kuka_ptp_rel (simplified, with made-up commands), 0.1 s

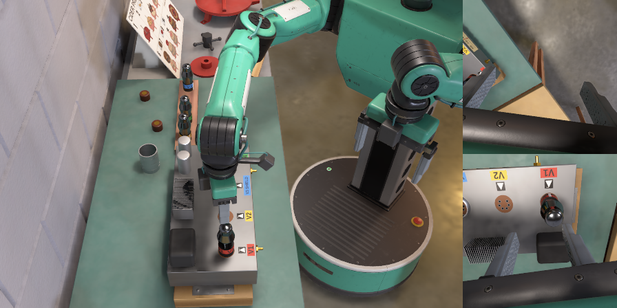R joints 106 -1 -107 35 -66 92 -107, 780 -25 250, 1 1 -100, 63 78 2, 56. L joints 127 37 -101 84 -61 105 -131, 590 222 422, 0 0 -100, 0 100 0, 110. Torso joints 548. Base. Camera 1235 416 1094, -51 -46 -73, -67 74 -1

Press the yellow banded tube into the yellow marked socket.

R: PTP_REL {A1 1.58, A2 3.83, A3 -0.09, A4 6.10, A5 0.02, A6 -0.41, A7 3.78}
L: PTP_REL {A1 0.00, A2 0.02, A3 0.00, A4 -0.05, A5 0.00, A6 0.02, A7 -0.06}
